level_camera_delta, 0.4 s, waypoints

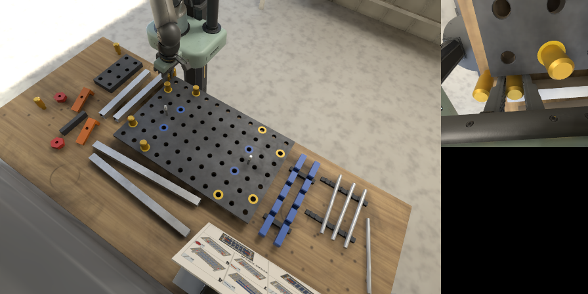R -164 764 743, -15 98 9, -54 0 -84, 23. Base. Camera 807, 6 87 49, 100 -7 0

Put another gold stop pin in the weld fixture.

R511427493500501500477
